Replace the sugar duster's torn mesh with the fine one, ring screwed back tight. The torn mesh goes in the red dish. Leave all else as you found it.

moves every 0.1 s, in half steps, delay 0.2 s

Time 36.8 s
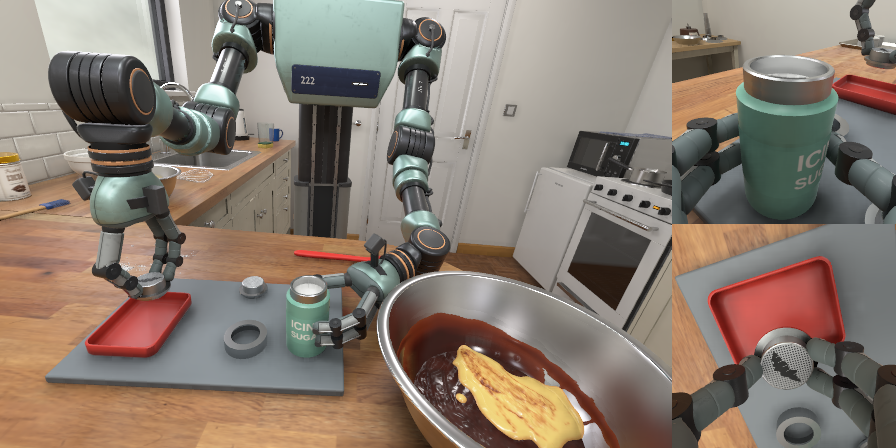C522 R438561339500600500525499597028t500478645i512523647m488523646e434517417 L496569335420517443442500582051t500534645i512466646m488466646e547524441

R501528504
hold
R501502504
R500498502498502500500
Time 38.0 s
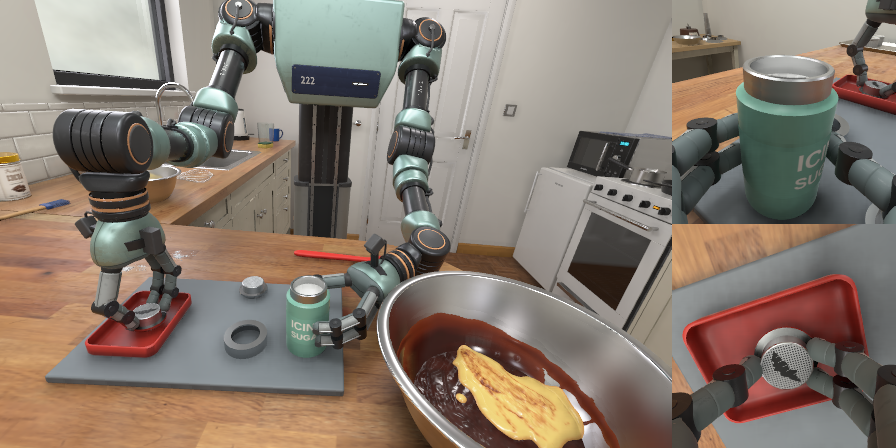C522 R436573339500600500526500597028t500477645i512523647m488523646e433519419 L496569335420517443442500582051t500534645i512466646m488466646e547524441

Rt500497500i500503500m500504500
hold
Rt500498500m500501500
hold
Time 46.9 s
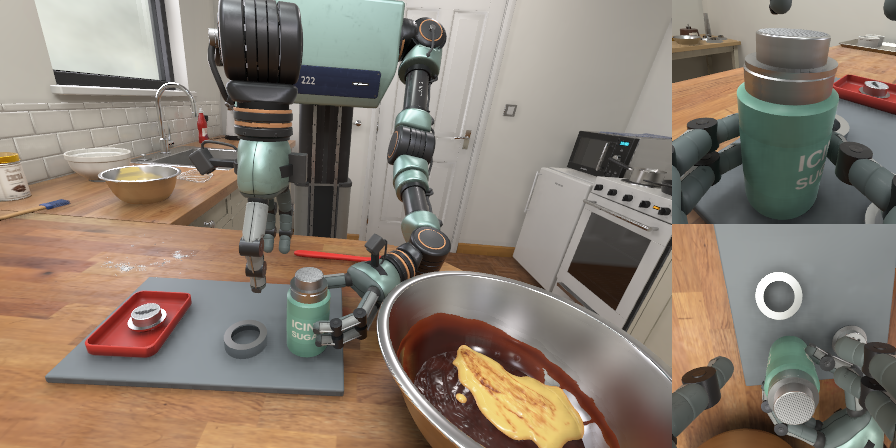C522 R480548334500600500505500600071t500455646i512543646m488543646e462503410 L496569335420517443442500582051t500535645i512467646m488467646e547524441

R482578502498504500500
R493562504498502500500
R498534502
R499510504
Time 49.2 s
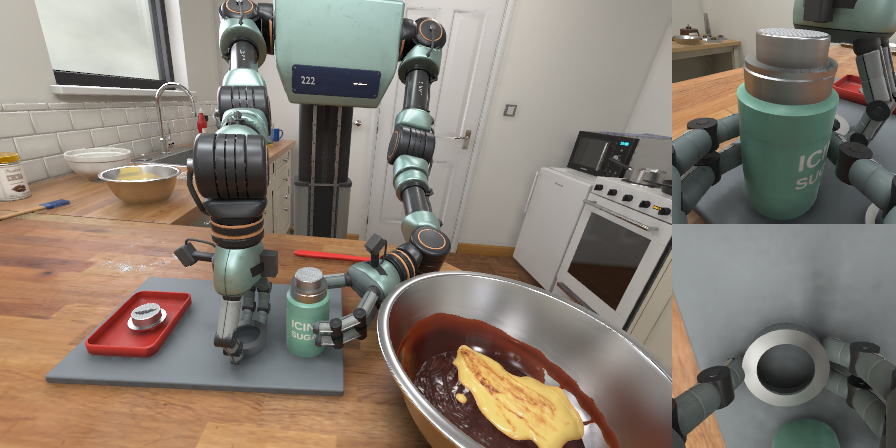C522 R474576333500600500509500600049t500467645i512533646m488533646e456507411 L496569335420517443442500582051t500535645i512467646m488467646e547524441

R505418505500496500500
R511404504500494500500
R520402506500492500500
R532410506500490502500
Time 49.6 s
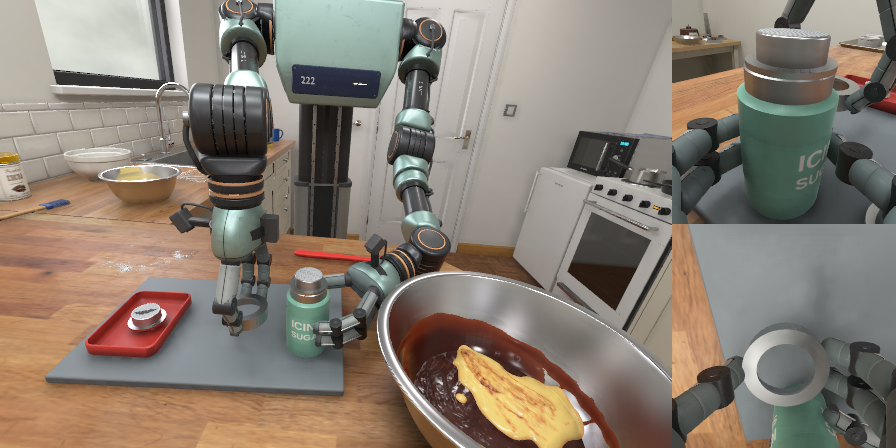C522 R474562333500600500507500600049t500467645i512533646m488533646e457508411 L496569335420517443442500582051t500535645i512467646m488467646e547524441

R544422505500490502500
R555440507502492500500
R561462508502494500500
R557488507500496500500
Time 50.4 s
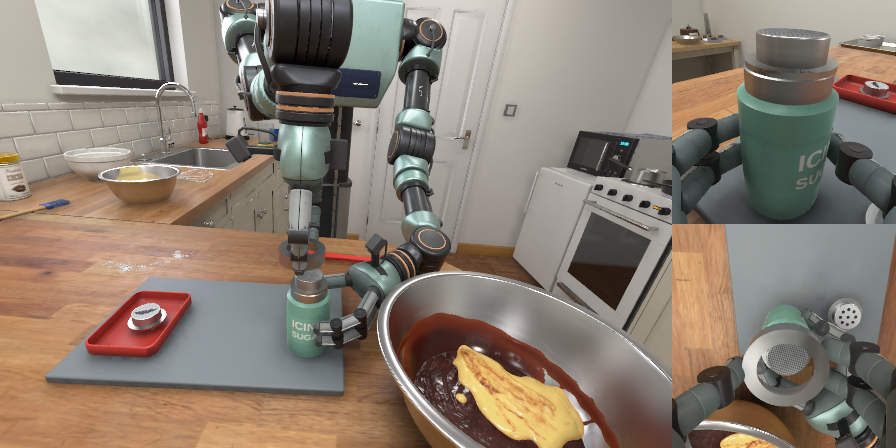C522 R492542334500600501497499600049t500467645i512533646m488533646e468498409 L496569335420517443442500582051t500535645i512467646m488467646e547524441

R499504504498500498500
R499498504
hold
R499500504
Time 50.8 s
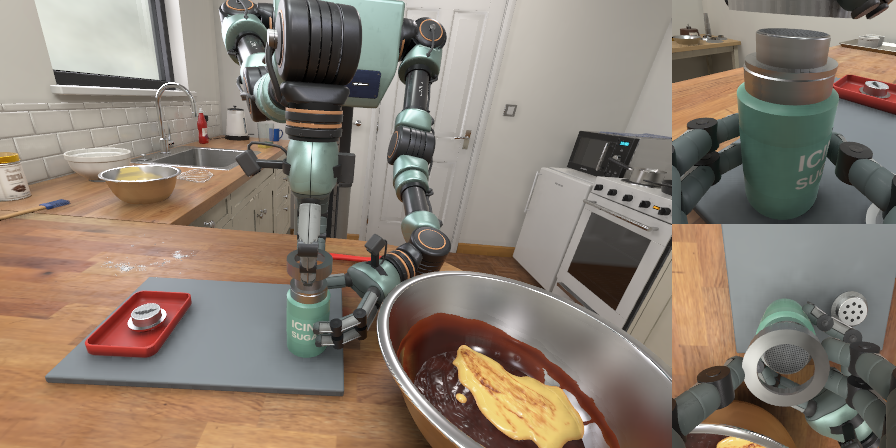C522 R495546334500600500497500600049t500467645i512533646m488533646e469498409 L496569335420517443442500582051t500535645i512467646m488467646e547524441

R499512504
R499522504
R499524504
R499522504
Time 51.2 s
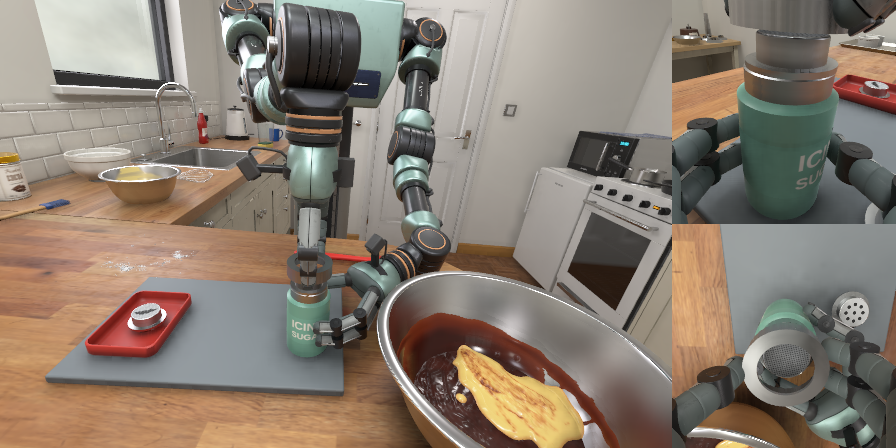C522 R495548334500600500497500600049t500467645i512533646m488533646e469499410 L496569335420517443442500582051t500535645i512467646m488467646e547524441

R499518504
R498514502
hold
R499500504
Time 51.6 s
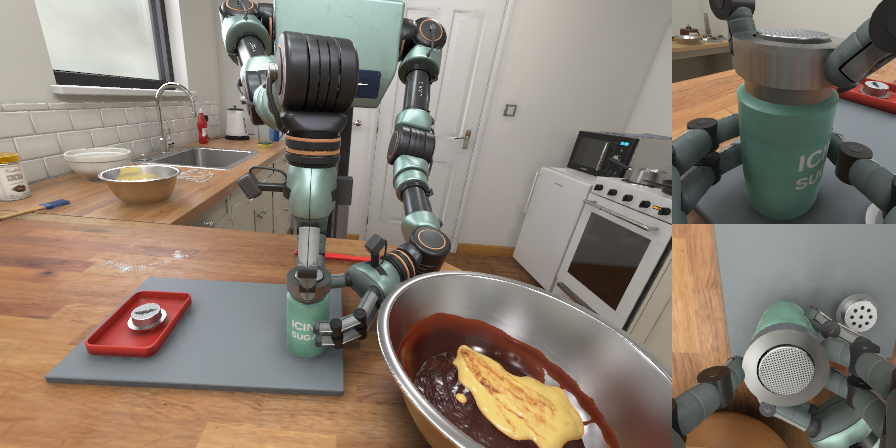C522 R495553334500600500497500600049t500467645i512533646m488533646e469500410 L496569335420517443442500582051t500535645i512467646m488467646e547524441

hold
hold
R499500504500522500500
R499500504500550500500
R498500502500580500500
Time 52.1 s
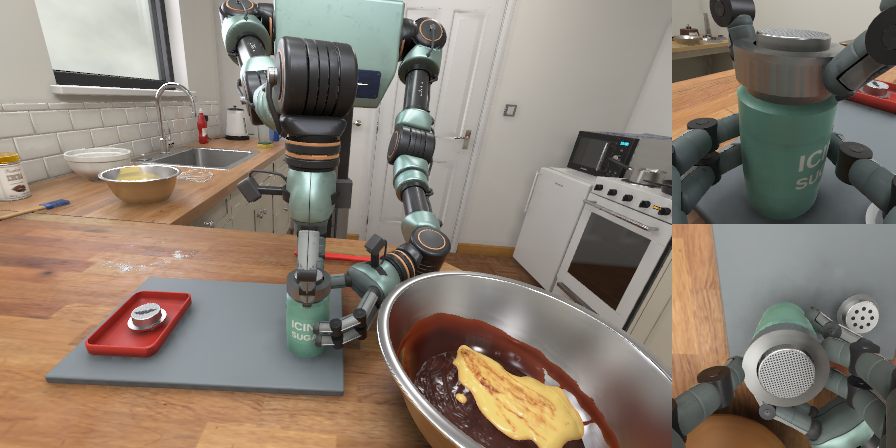C522 R495553334500600500499500600049t500467645i512533646m488533646e468500410 L496569335420517443442500582051t500535645i512467646m488467646e547524441

R498500502500604500500
R499500504500614500500
R497500505498614500500
R497500505498616502500
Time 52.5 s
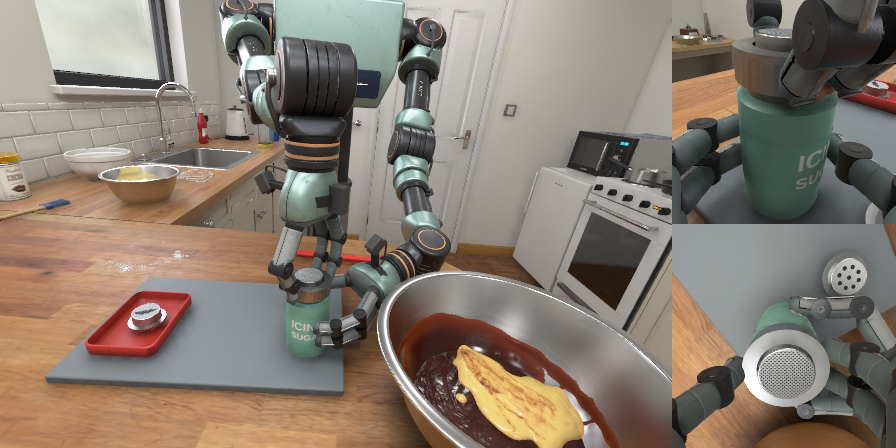C522 R495553334500600500549499587049t500467645i512533646m488533646e468499410 L496569335420517443442500582051t500535645i512467646m488467646e547524441

R499500504500616502500
R499500504500616500500
R499500504500614500500
R499500506500616500500
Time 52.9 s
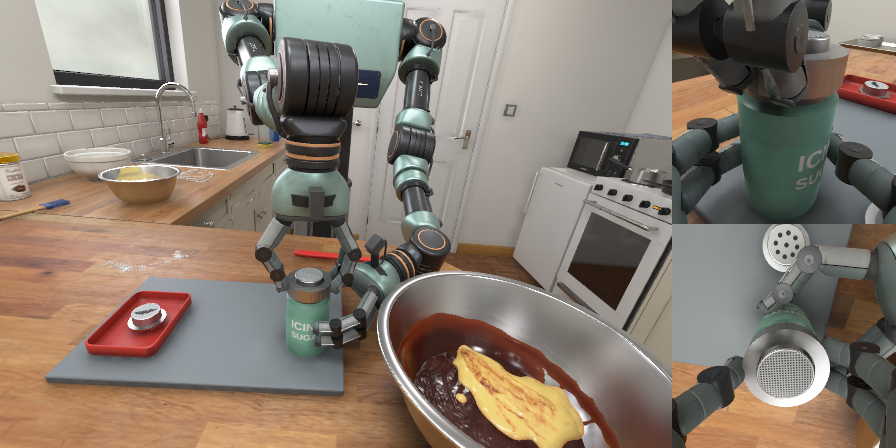C522 R495553335500600500599500511049t500467645i512533646m488533646e468500410 L496569335420517443442500582051t500535645i512467646m488467646e547524441

R499500506500616500500
R499500506500616500500
R499500506500618500500
R499500506500616502500
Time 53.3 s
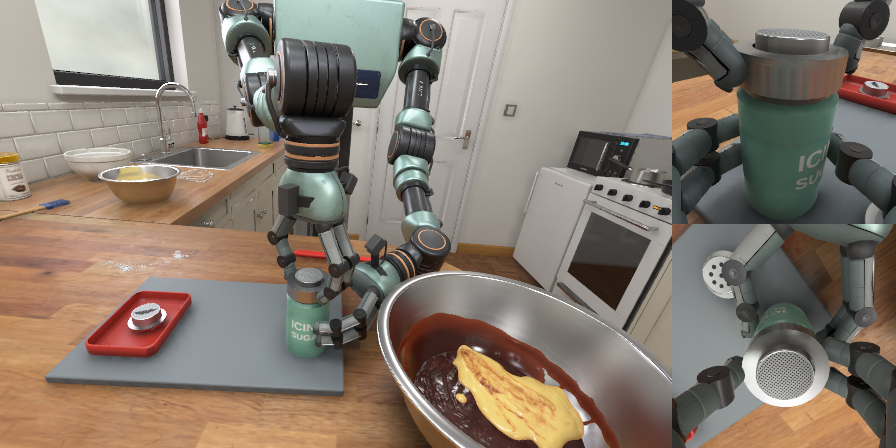C522 R495553335500600500581500442049t500467645i512533646m488533646e468501411 L496569335420517443442500582051t500535645i512467646m488467646e547524441

R501500506500614502500
R501500504500616500500
R501500504500614500500
R501500504500614500500
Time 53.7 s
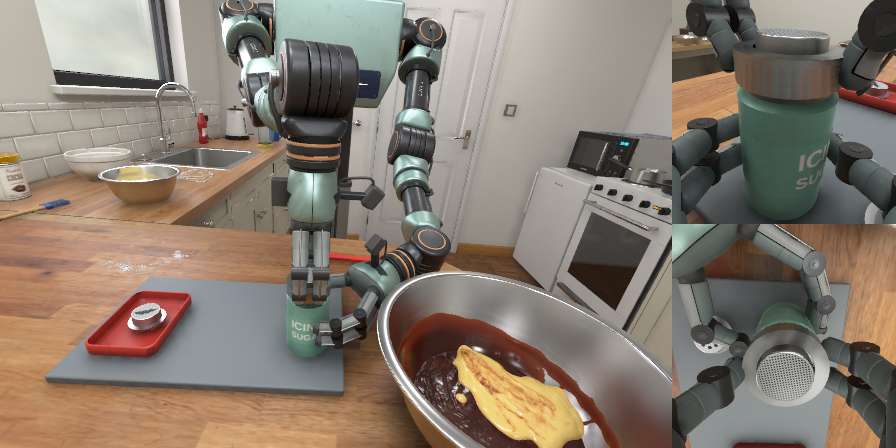C522 R495554335500600500498500400049t500467645i512533646m488533646e469501411 L496569335420517443442500582051t500535645i512467646m488467646e547524441

R501500504500614500500
R501500504500616498500
R501500504500616498500
R499500504500616500500
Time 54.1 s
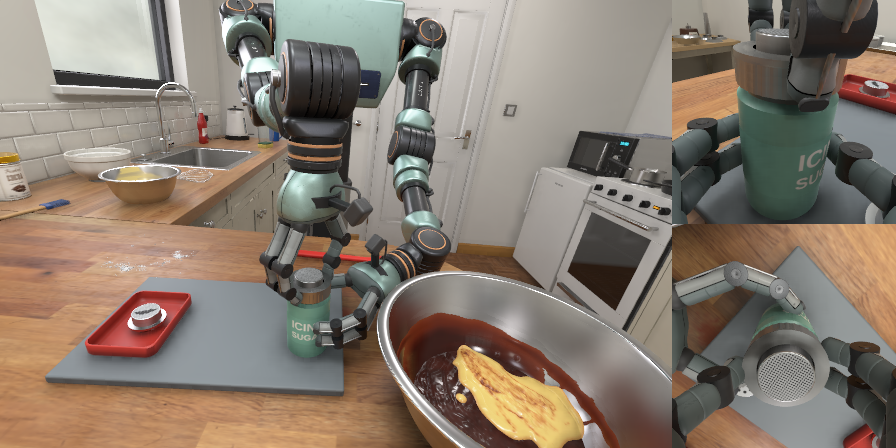C522 R495554335500600500424500435049t500467645i512533646m488533646e469500411 L496569335420517443442500582051t500535645i512467646m488467646e547524441

R498500502502616500500
R500500502500616500500
R498500502500614500500
R498500502500614500500t500528491i500477494m500477494
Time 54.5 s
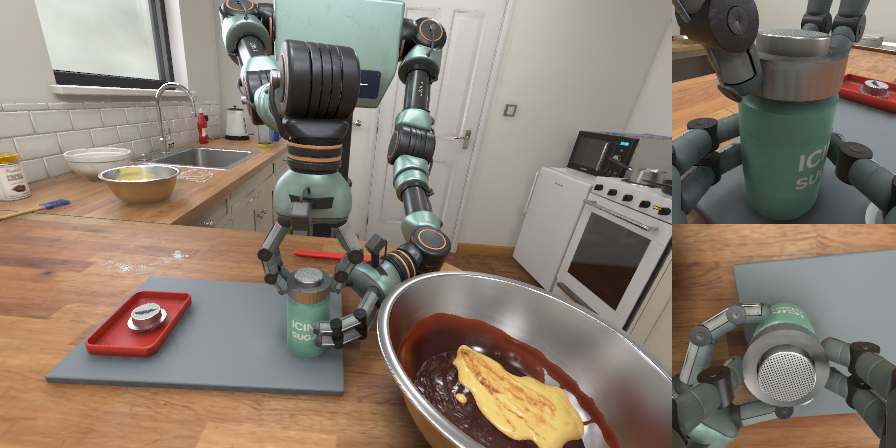C522 R495554335500600500401500514049t500467645i512533646m488533646e469500410 L496569335420517443442500582051t500535645i512467646m488467646e547524441

R498500502500590500500t500512497i500490498m500490498
R499500504500558500500t500499500i500501500m500501500
R499498504498530498500t500498500i500502500m500502500
Rt500497500i500503500m500503500
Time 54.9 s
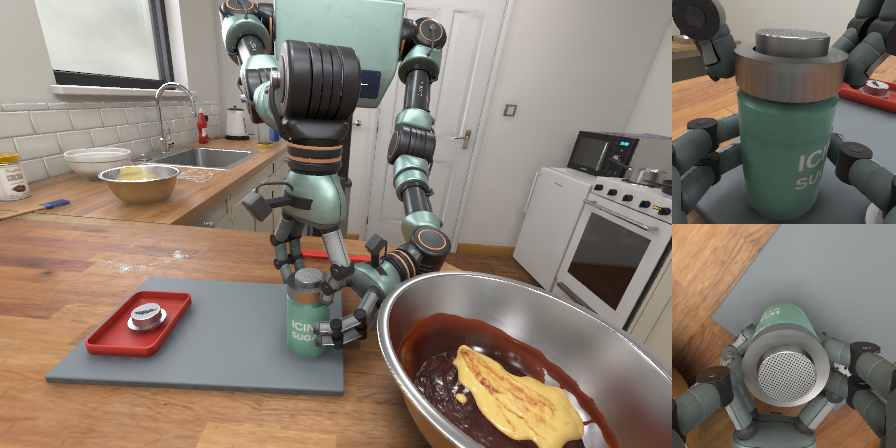C522 R495554334500600501434499575050t500466645i512533646m488533646e469499410 L496569335420517443442500582051t500535645i512467646m488467646e547524441

R499498504500484500500t500497500i500503500m500503500
R501498504500456500500t500495500i500505500m500505500
R501496504500426500500
R499496504500404500500
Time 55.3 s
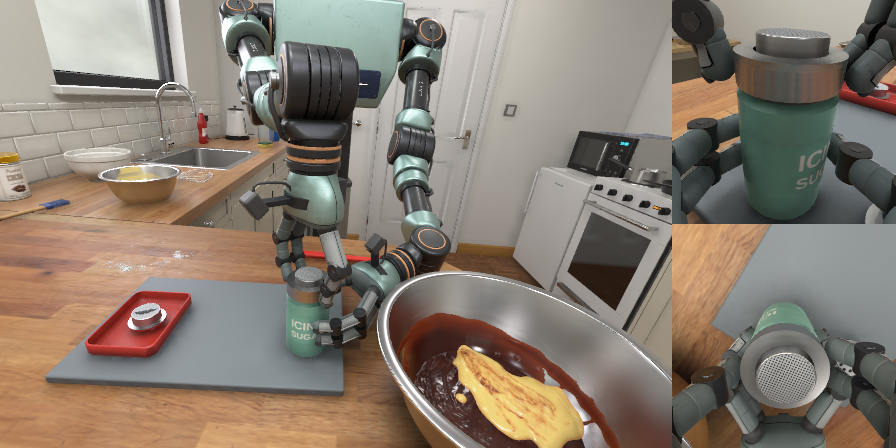C522 R495554335500600500434500575057t500463645i512537646m488537646e469500410 L496569335420517443442500582051t500535645i512467646m488467646e547524441

R499496504500390500500
R499498504500386500500
R499498504500386500500
R499496504500388498500
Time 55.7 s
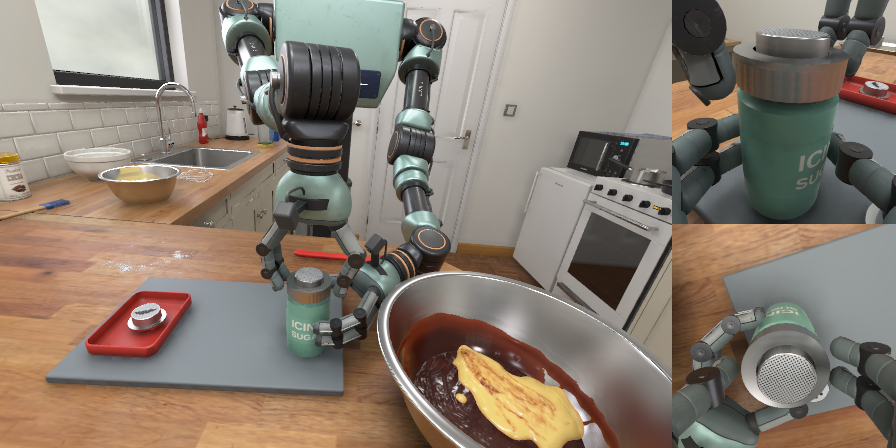C522 R495554335500600500403500524063t500459645i512540646m488540646e469500410 L496569335420517443442500582051t500535645i512467646m488467646e547524441

R499496506500384498500
R499498506500384500500
R499498504500386500500
R499498504500386500500
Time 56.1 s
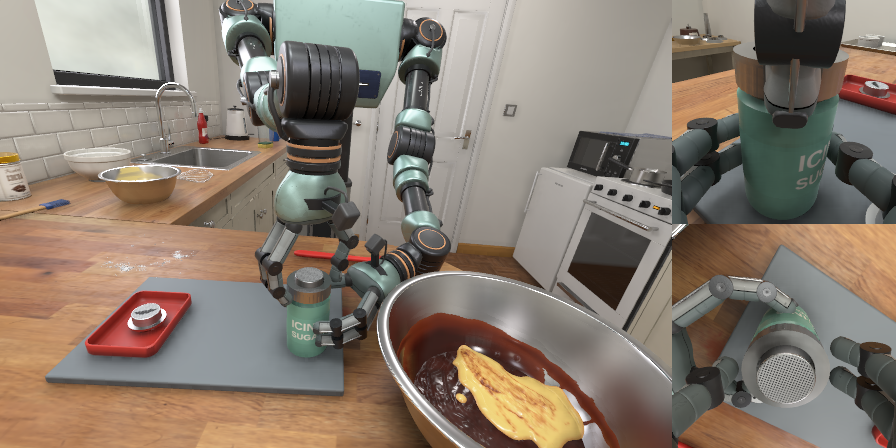C522 R495554335500600500424500435064t500459645i512540646m488540646e469500410 L496569335420517443442500582051t500535645i512467646m488467646e547524441

R497498505500386498500
R497498505500384498500
R496496503498388500500
R498496502498386500500
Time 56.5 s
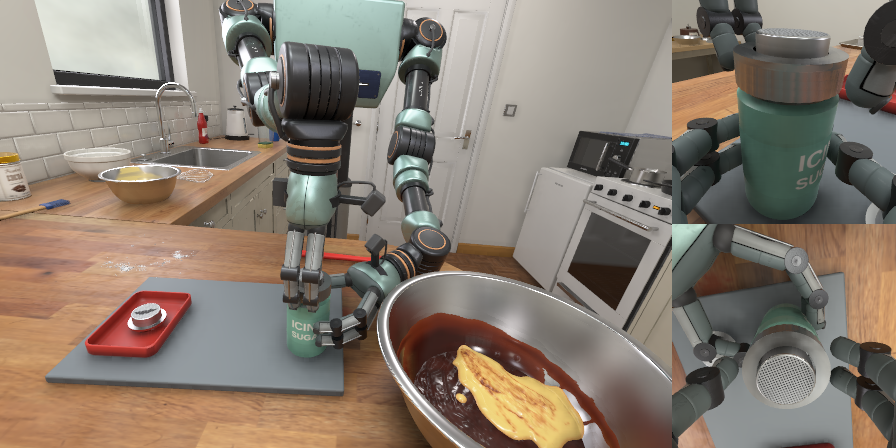C522 R495554335500600500498500400064t500459645i512540646m488540646e469500411 L496569335420517443442500582051t500535645i512467646m488467646e547524441

R499498504500388500500
R499498504500386500500
R498498502500386500500
R498498502500386500500
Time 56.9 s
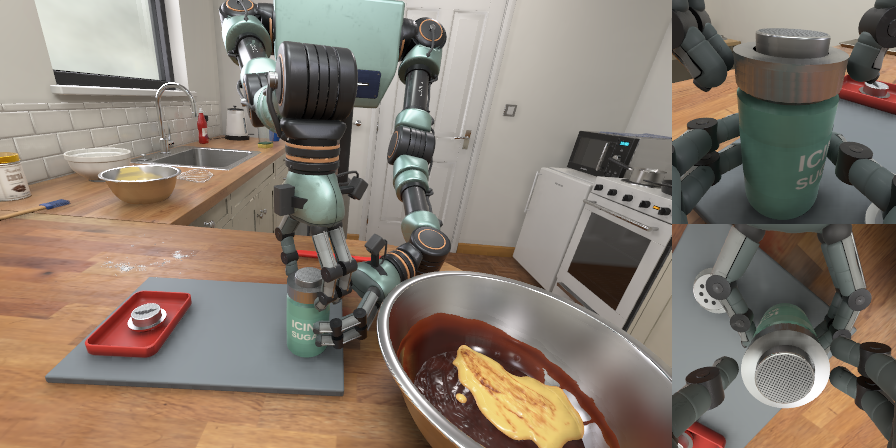C522 R495554335500600500573500432064t500459645i512540646m488540646e468501411 L496569335420517443442500582051t500535645i512467646m488467646e547524441

R498496502500386500500
R498496502500388500500t500503500i500498500m500498500
R498496502500412500500t500511500i500489500m500489500
R499498504500442500500t500506500i500496500m500496500
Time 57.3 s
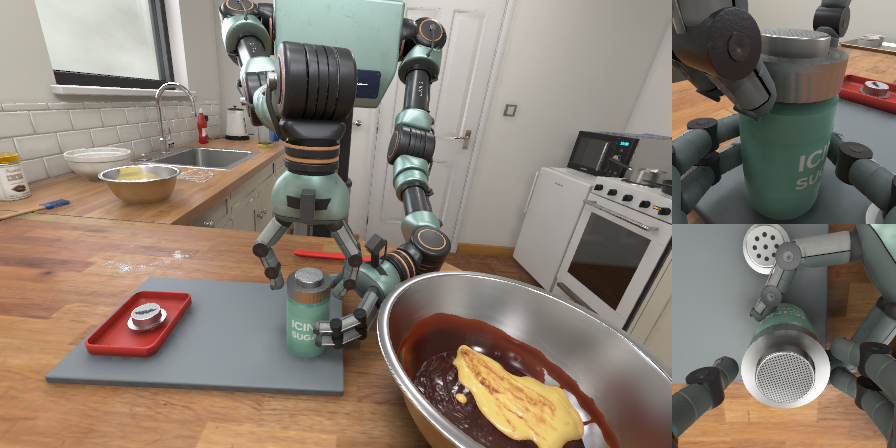C522 R495554335500600500600500509064t500459645i512540646m488540646e468500410 L496569335420517443442500582051t500535645i512467646m488467646e547524441

R501498504498470500500t500501500i500499500m500499500
R501498504498490500500t500507499i500494499m500495499
R499496504500518500500t500520495i500484497m500484497
R499498504500542500500t500532489i500475494m500475494
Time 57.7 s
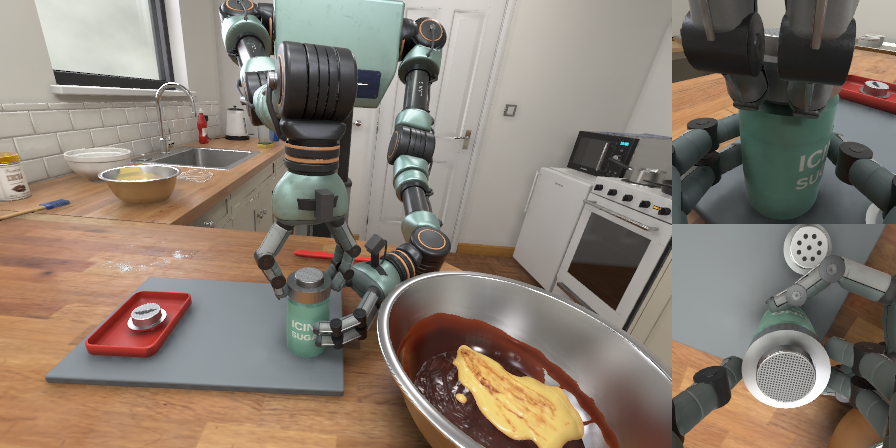C522 R495554334500600500589500545054t500464645i512536646m488536646e468500410 L496569335420517443442500582051t500535645i512467646m488467646e547524441

R499498504500572500500t500533488i500474493m500474493
R499498506500600500500t500533488i500473493m500473493
R499496506500612500500
R499496504500616500500
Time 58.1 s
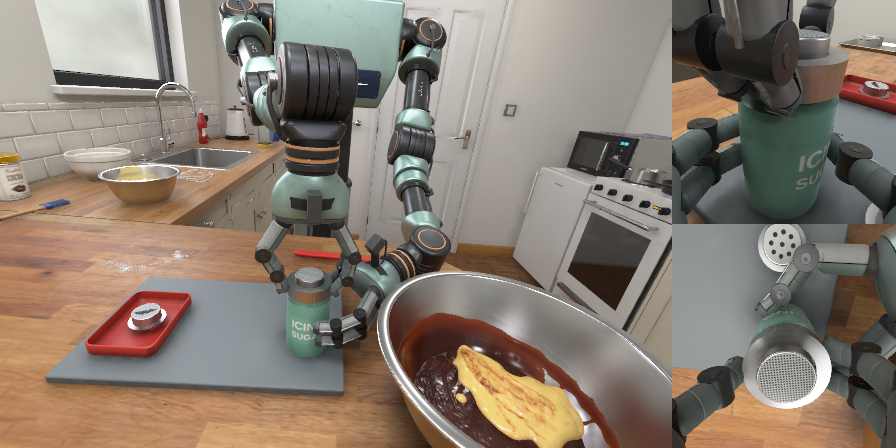C522 R495554335500600500600500507049t500467645i512534646m488533646e468500410 L496569335420517443442500582051t500535645i512467646m488467646e547524441

R499498504500618500500
R501498504500616500500
R501498504500618500500
R501496504500614500500
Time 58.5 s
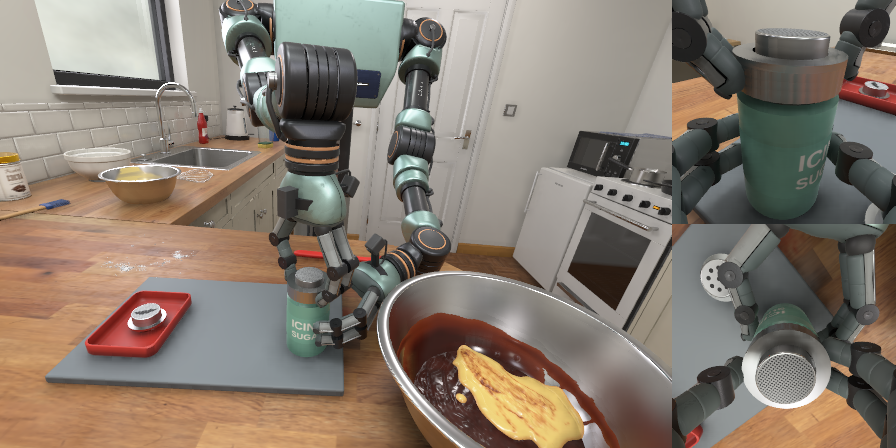C522 R495554335500600500578500438049t500467645i512533646m488533646e468500410 L496569335420517443442500582051t500535645i512467646m488467646e547524441

R501498504500616500500
R501498504500618500500
R501498504500616500500
R501496504500616502500
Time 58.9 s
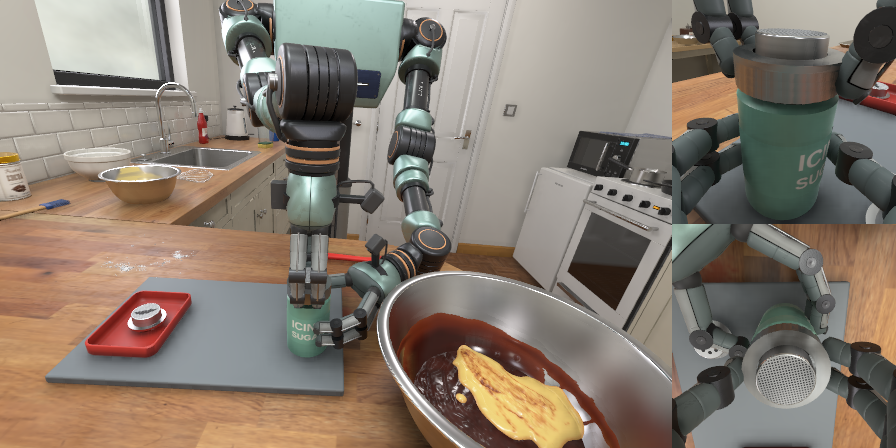C522 R495554335500600500493500400049t500467645i512533646m488533646e468501411 L496569335420517443442500582051t500535645i512467646m488467646e547524441

R501496504500616500500
R501496504500618500500
R499498504500616500500
R498498502500616500500
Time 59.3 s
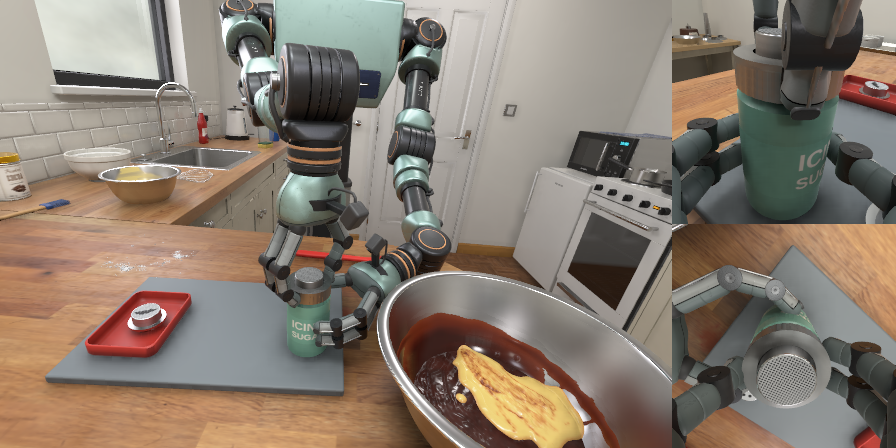C522 R495554335500600500420500440049t500467645i512533646m488533646e469500411 L496569335420517443442500582051t500535645i512467646m488467646e547524441

R498498502500616500500
R498496502500614500500
R498496502500594500500
R498496502500570500500
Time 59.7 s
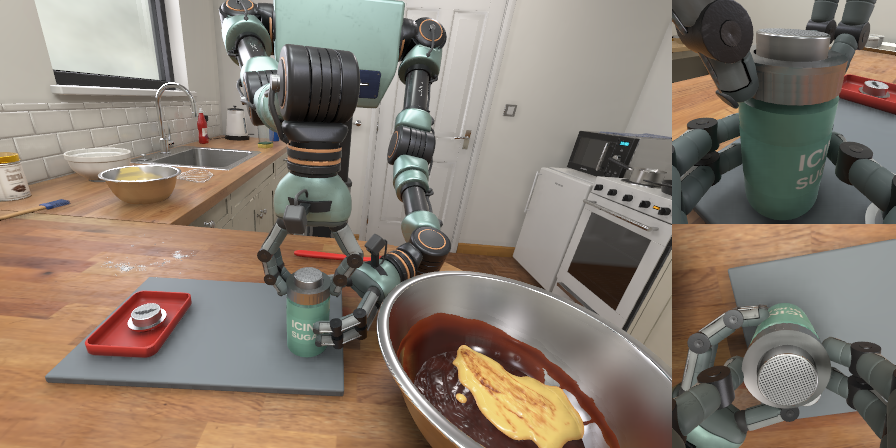C522 R495555335500600500401500511049t500467645i512533646m488533646e469500410 L496569335420517443442500582051t500535645i512467646m488467646e547524441

R499496504500546500500
R499496504500532500500
R501498504500518500500
hold
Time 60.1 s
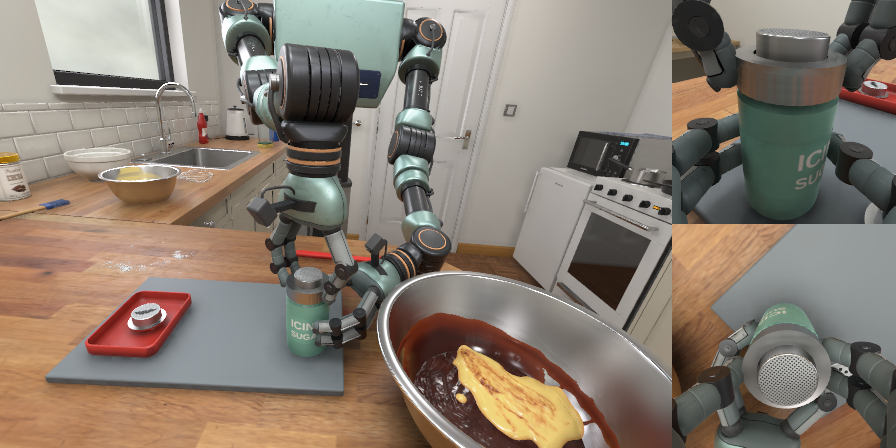C522 R495555335500600500421500561049t500467645i512533646m488533646e468500410 L496569335419517444443500582051t500535645i512467646m488467646e547524441

hold
R499496504
hold
Rt500528491i500477494m500477494 Lt500471491i500524494m500524494
Rt500512497i500490498m500490498 Lt500487497i500510498m500510498
Rt500499500i500501500m500501500 Lt500501500i500499500m500499500
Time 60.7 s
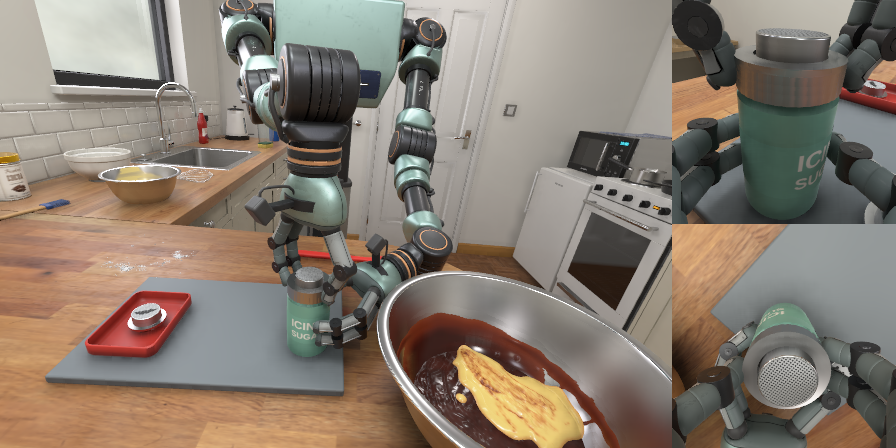C522 R495555335500600501425500566049t500467645i512533646m488533646e468499410 L496569336419517444443500582051t500535645i512467646m488467646e547524440

Rt500498500i500502500m500502500 Lt500502500i500498500m500498500
Rt500498500i500503500m500503500 Lt500503500i500497500m500498500
Rt500498500i500503500 Lt500502500m500498500
Rm500502500
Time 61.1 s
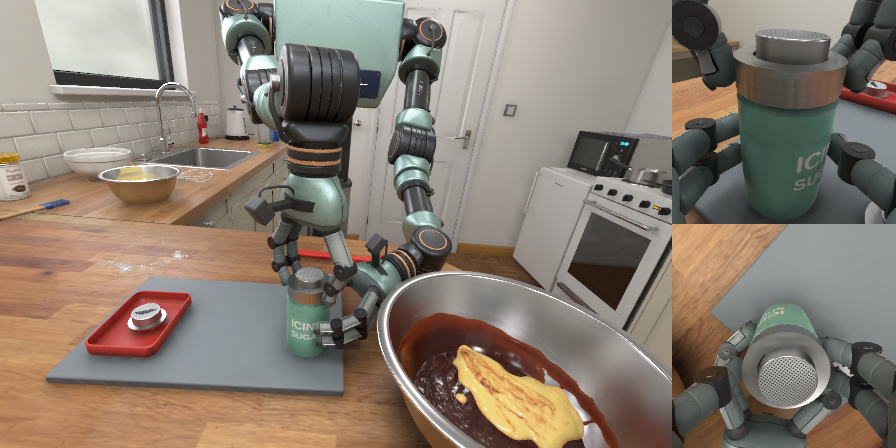C522 R495555335500600501425499567053t500465645i512535646m488535646e468499410 L496569335419517444443500582055t500537645i512465646m488464646e547524441

Ri500501500m500501500 Li500499500
Rt500498500i500502500m500502500 Lt500502500i500497500m500498500
R498484502t500493500i500506500m500506500 Lt500510500i500489500m500489500
R498468502t500497500i500502500m500502500 Lt500510500
R493460504t500490500i500509500m500509500 L510494516
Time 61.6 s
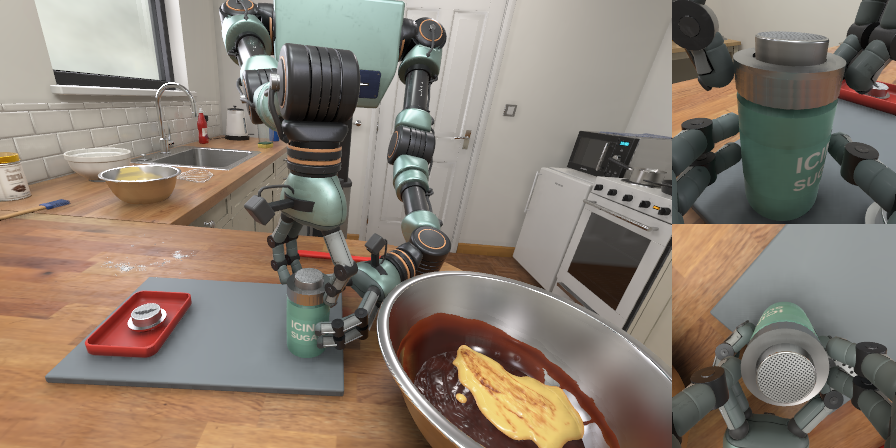C522 R495555335500600501426500567057t500463645i512537646m488537646e468499410 L496569335420517443442500582059t500539645i512463646m488463646e547524441

R485464505t500490500i500510500m500510500 L522490534
R464470505 L536484556
R446474505 L547476570
R429480505 L553472575
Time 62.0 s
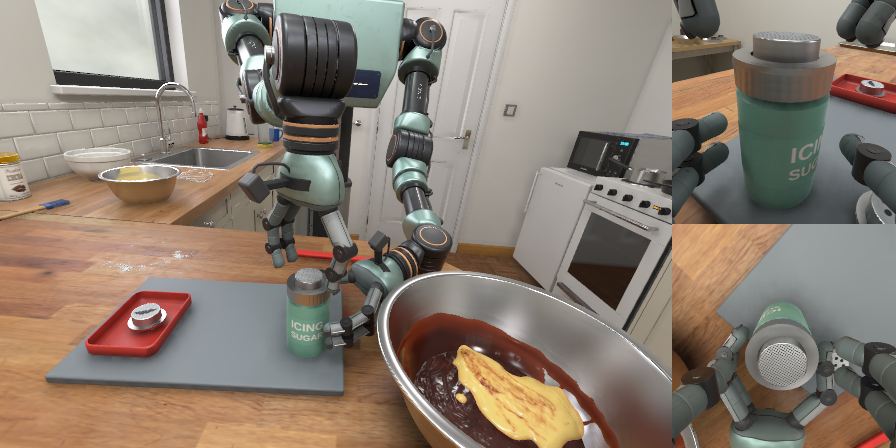C522 R494548334500600501426500567075t500453645i512545647m488545647e468499410 L499568338420517443442500582078t500548645i512453646m488453646e547528446

R415486506 L556466574
R411492504 L550468565
R411496504 L539476551
R427498503 L523484530
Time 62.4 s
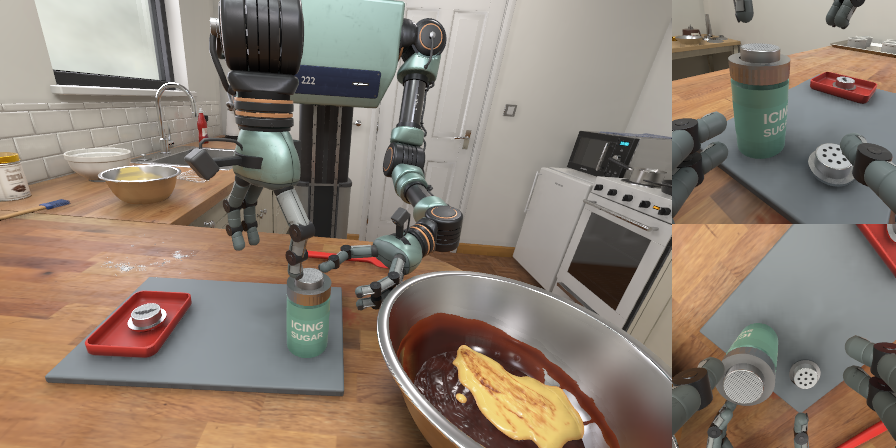C522 R480544335500600500426500567084t500449645i512550646m488550646e461505410 L510563354420518443442500582079t500549645i512453646m488452646e550537465

R447498501 L509490512
R468498503 L503496504
R486498503
hold
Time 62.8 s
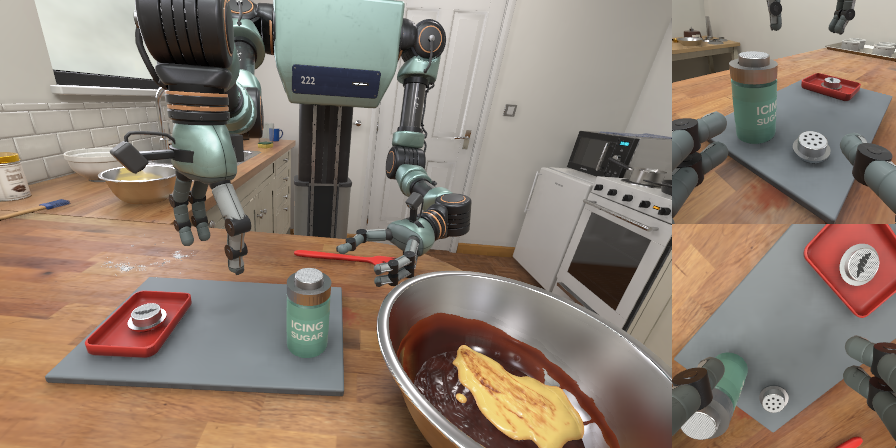C522 R464543335500600500426500567084t500449645i512550646m488550646e452508410 L515559361420517443442500582079t500549645i512453646m488452646e553540473

hold
hold
hold
hold
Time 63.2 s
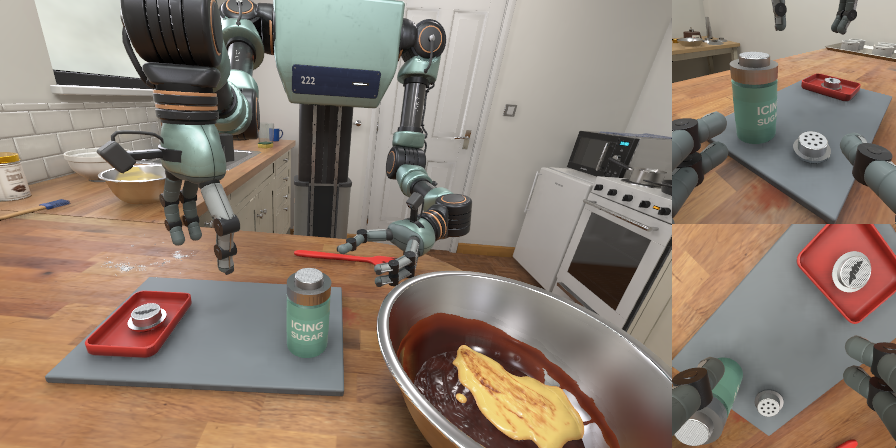C522 R462543335500600501426500567084t500449645i512550646m488550646e450509410 L515560361420517443442500582079t500549645i512453646m488452646e553540473

R500498502 L500500500
hold
L500498500
hold
hold
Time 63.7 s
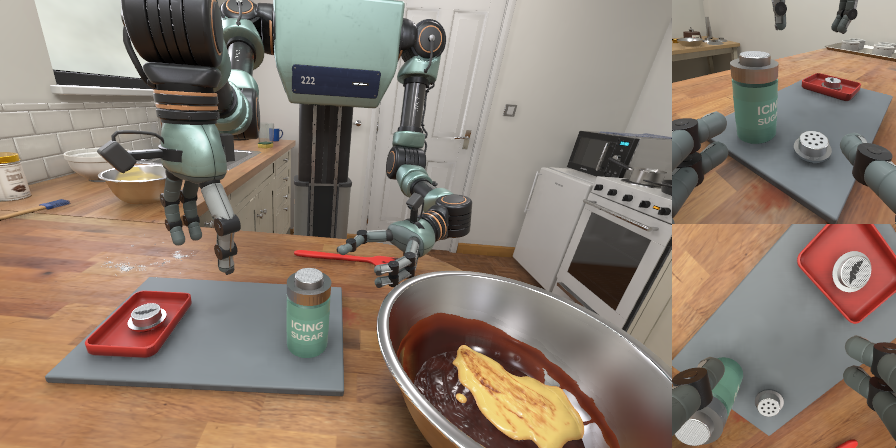C522 R462543335500600501426500567084t500449645i512550646m488550646e450508410 L515560360420517443442500582079t500549645i512453646m488452646e553540473

R500498502
hold
hold
hold
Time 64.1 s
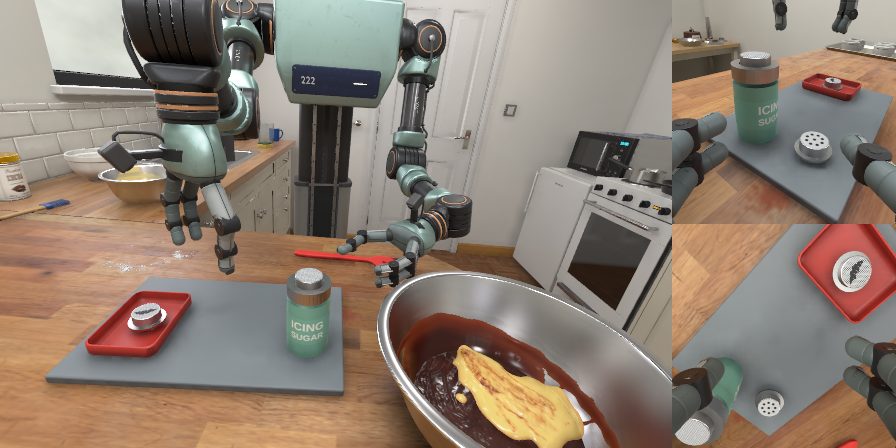C522 R462543335500600501426500567084t500449645i512550646m488550646e450508410 L515560360420517443442500582079t500549645i512453646m488452646e553540472

hold
hold
hold
hold
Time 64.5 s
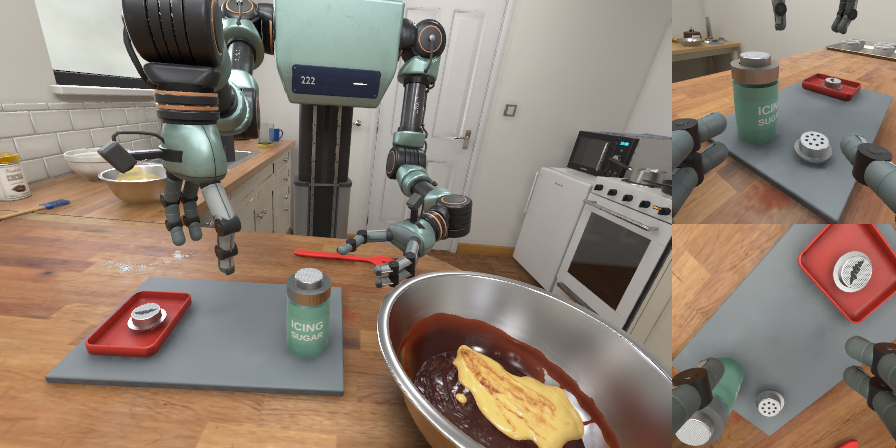C522 R462543335500600501426500567084t500449645i512550646m488550646e450508410 L515560360420517443442500582079t500549645i512453646m488452646e553540472

done
